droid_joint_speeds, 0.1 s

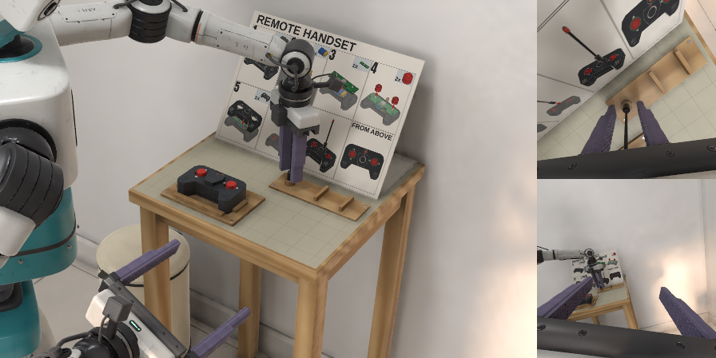R joints -39 6 70 134 -56 79 -40, 274 -341 244, 82 56 -7, 50 -78 -38, 128. L joints 87 17 -104 46 -82 77 35, 618 191 40, 0 0 -100, 11 -99 0, 40. Torso joints 362. Base. Camera 1 -1267 1051, 30 78 -55, 94 -34 4

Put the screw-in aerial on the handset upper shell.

[0.00, 0.00, 0.00, -0.01, 0.00, 0.00, 0.00, 0.00, 0.00, -0.01, 0.00, -0.01, 0.00, 0.00, 0.00, 1.00, 0.000, 0.000, 0.000, 0.00]
